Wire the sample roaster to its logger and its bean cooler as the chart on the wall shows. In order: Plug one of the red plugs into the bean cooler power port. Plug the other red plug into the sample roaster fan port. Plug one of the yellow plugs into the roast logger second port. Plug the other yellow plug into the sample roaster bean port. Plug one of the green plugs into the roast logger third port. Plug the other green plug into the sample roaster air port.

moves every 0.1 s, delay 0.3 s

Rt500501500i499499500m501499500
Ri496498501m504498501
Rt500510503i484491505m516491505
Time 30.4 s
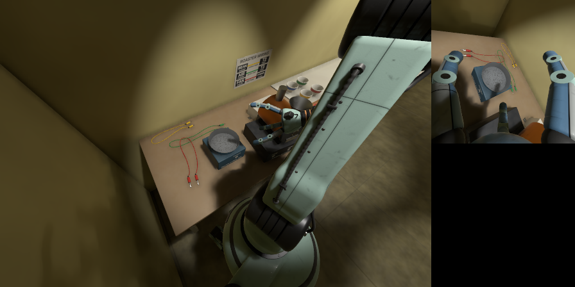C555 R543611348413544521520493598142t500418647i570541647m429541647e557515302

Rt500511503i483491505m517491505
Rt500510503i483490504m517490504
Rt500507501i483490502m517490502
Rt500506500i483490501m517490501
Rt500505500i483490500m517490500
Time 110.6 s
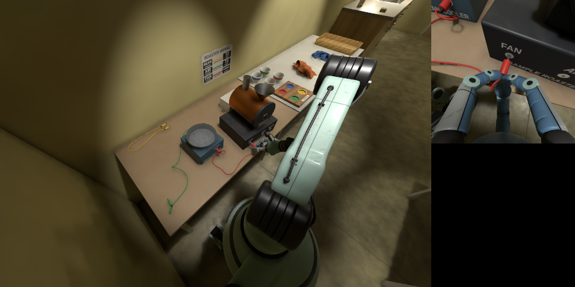C555 R563683371440568542576531557009t500488647i500505643m518490595e582555337

R493500502509500488500
R493500503510500488500t500512494i503491497
R493501503510500488500t500515493i504489497
R494501503510500487500t500517492i504489497
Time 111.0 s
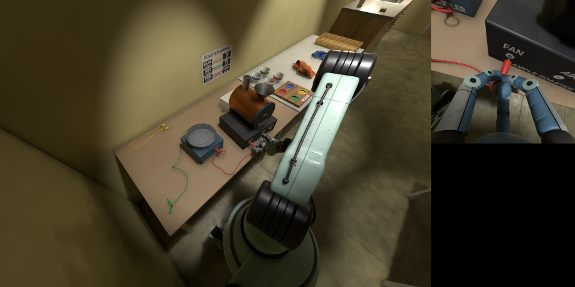C555 R561682370450571549579515560009t500489646i499506643m518490595e577552337

R495501504509500487500t500518491i501487496
R496501504509500488500i499486495
R497501505509501489500t500514493i495484494
R497501507504501496500
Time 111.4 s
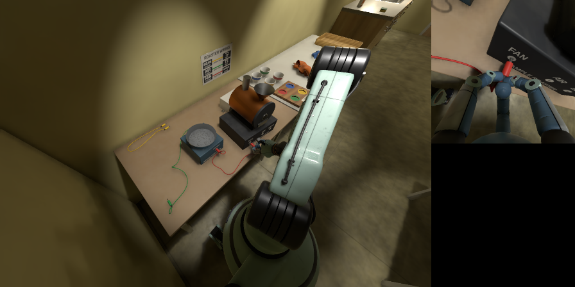C555 R560682370463572559580492560009t500493645i499510642m518490595e573551339

R497500508497500505500
R497500509493500511500
R498501508492500512500
R498501508491500512500
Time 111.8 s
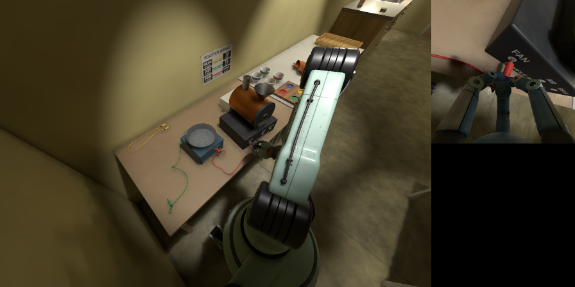C555 R560682370470571564579481559009t500494646i499511642m518490595e572552340

R498501508491500512500
R498501508491500513500
R498501508492501512500
R498501508492501512500
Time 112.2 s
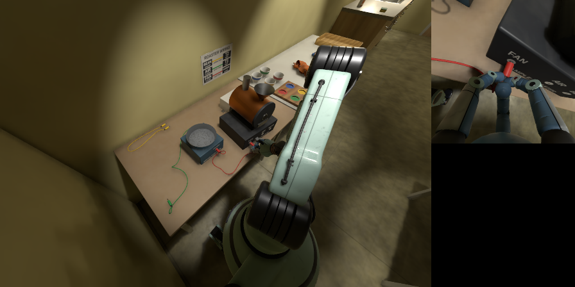C555 R559682371457572554580502560009t500494646i499511642m518490595e574551339

R498502507491500512500
R498502506497500504500
R497501506505501494500
R496501505506501493500
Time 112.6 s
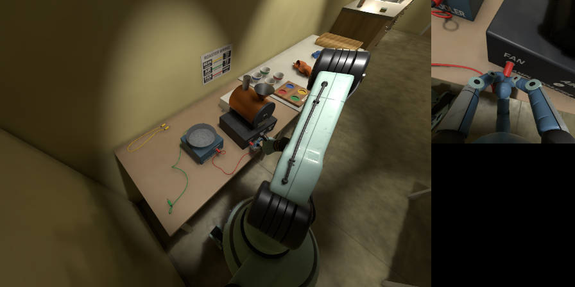C555 R559682372444570545577525558009t500494646i499511642m518490595e577554339

hold
hold
R499502504
R500502503
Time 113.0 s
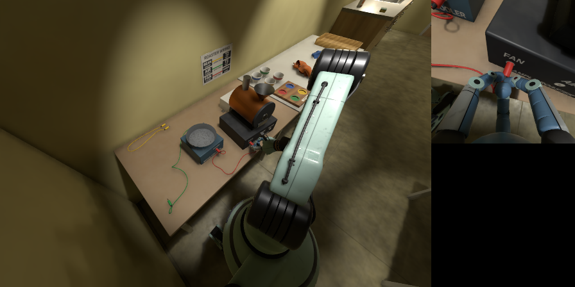C555 R559682372447571547578519559009t500494646i499511642m518490595e576552339

R501502502
R501502501
hold
R500501501
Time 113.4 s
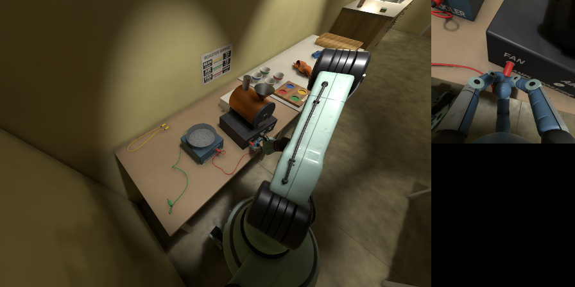C555 R559682372447571547578519559009t500494646i499510642m518490595e577553338

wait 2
Rt500485504i500486498
Rt500488502i498485496
Rt500489501i495484494
R498501499t500489501i494484492
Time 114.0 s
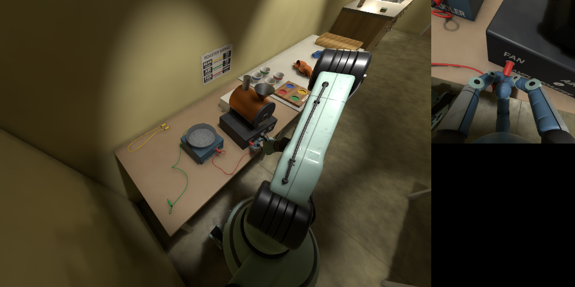C555 R559682372447571547579519559009t500492647i500509643m518490595e577553338

Rt500489500i494484491
Rt500489500i494484491
Rt500489500i495485491
Rt500489499i496485491
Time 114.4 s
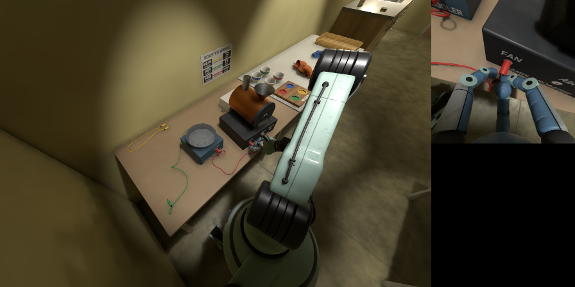C555 R560682372448571548579519558016t500475649i499503642m518490595e577553338

Rt500489499i497486492
Rt500489498i498486492
Rt500492498i498486493
Rt500496498
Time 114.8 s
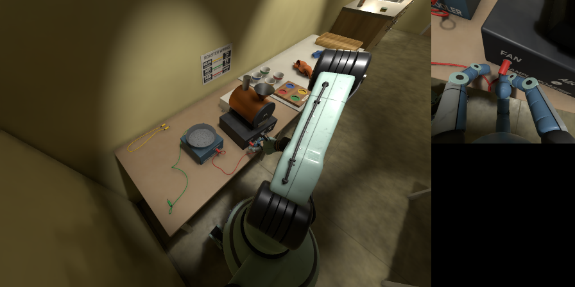C555 R560682372448571548579519558024t500462648i499502641m518490595e577553338

R498498497i498486494
R504491497i498486495
R510483497500499500500
R510479497500497499500i499487496
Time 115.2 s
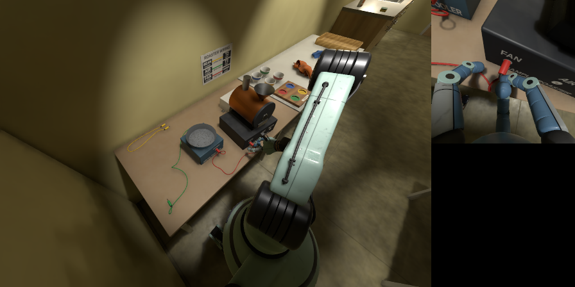C555 R560682372448571548579519558029t500454646i500502641m518490595e577553338

R508478498500495496500t500504498i501504502
R501475496500490492500t500505498i502510504
R494472493500485489500t500505498i502510504
R488473492501481486500t500505498i502507503
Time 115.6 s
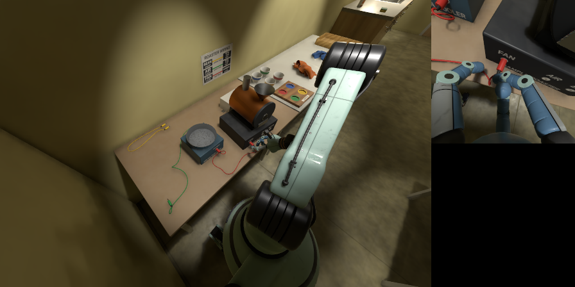C555 R564672371448573545576515563032t500457645i499491638m518490595e576545332

R486474492502479485500t500505498
R484475493503477484500t500504498
R483477494504476484500
R483480495504476486500
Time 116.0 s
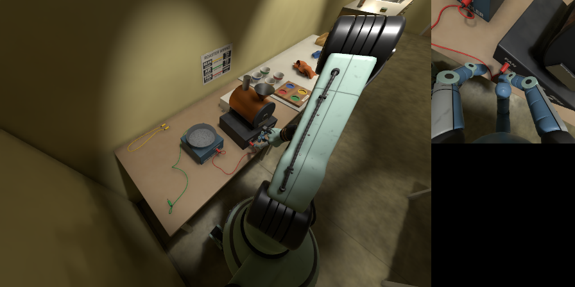C555 R560662368453581534560501580023t500462642i501500641m518490595e564531325

R482480498505474486500
R480482500505473486500
R478484501505474488500
R476485503506473489500
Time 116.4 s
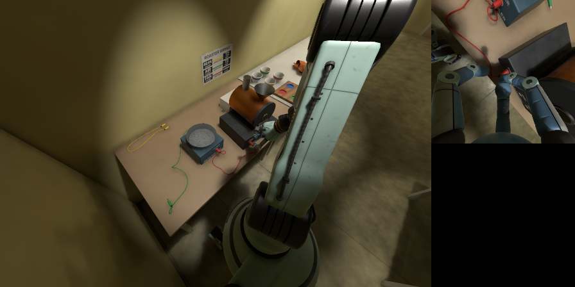C555 R553653365463590524524484596022t500464641i501500641m518490595e550521316

R474487505506472490500
R471488506506471491500
R469490507505471492500
R467492508505471493500
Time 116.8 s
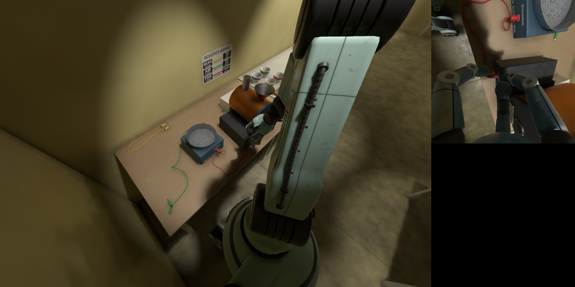C555 R542646366471594519480475595022t500464641i501500641m518490595e540516309

R465494508504470495500
R463495507503470496500
R462496507503470496500
R460497506503469497500
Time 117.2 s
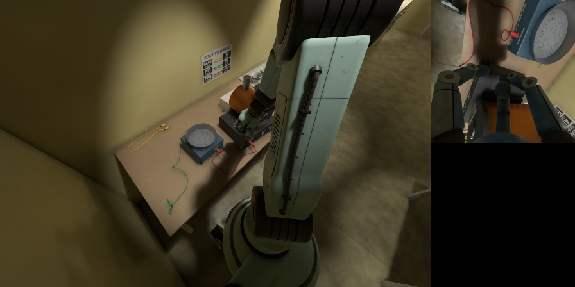C555 R527642370474596513438473574022t500464641i501500641m518490595e533516307

R459498505502469498500
R458500505501469498500
R459501505501470498500
R459502503500470499500
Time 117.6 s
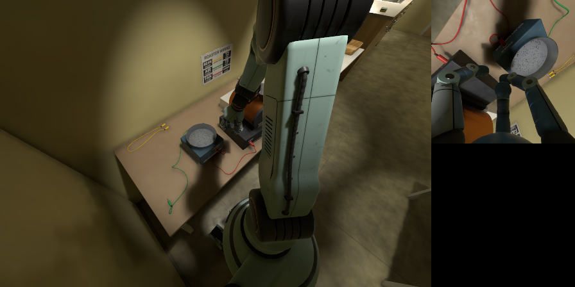C555 R507641372476597504408476530022t500464641i501500641m518490595e527517309

R458503502499469499500
R459504501498469499500
R460505501498470500500
R462506501497470500500
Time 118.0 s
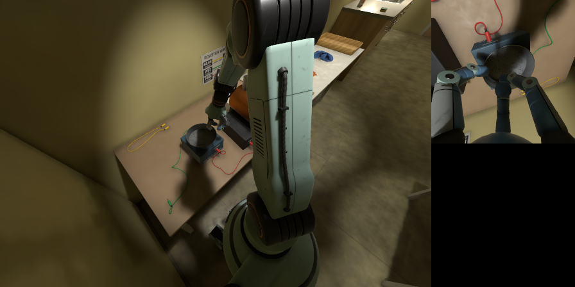C555 R491642373480598494403479490022t500464641i501500641m518490595e519522315

R464508500495470500500
R465509500494470501500
R468509500494471502500
R473509500493473502500
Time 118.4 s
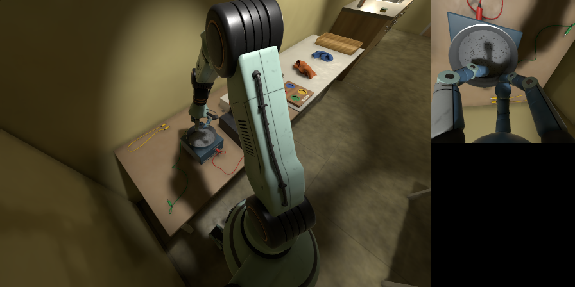C555 R474645373487597481417479448022t500464641i501500641m518490595e509530322

R479508500494478502500
R486506501495484502500
R492504501496490502500
R496502500498495501500
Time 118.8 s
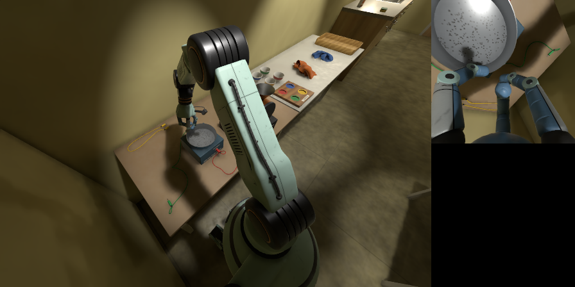C555 R462648372496595468445471422022t500464641i501500641m518490595e500542329

hold
hold
hold
B501498500
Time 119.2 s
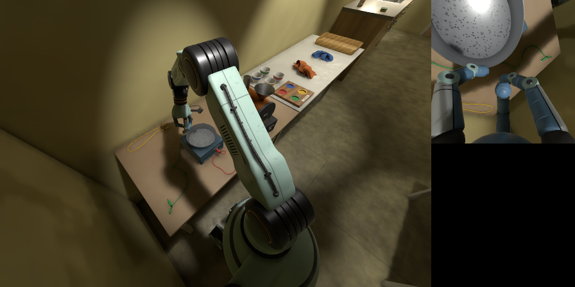C555 R460649372498593464453467418022t500464641i501500641m518490595e498546331

B503494500
B506488500
B510482500
B513477500
B515473500
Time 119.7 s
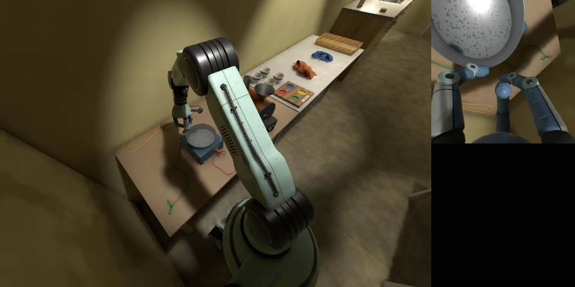C555 R460649373498593464453467418022t500464641i501500641m518490595e499545333

B517469500
B518466500
B519465500
B519465500
